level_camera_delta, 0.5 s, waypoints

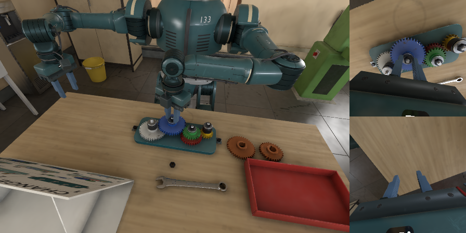R -387 382 525, 0 100 1, -40 1 -92, 46. L 3 426 436, 0 100 0, 79 0 -62, 25. Base. Camera 502, 2 69 72, 100 -3 0

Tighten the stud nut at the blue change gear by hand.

R500500500 L500500500500371499500 B500500500
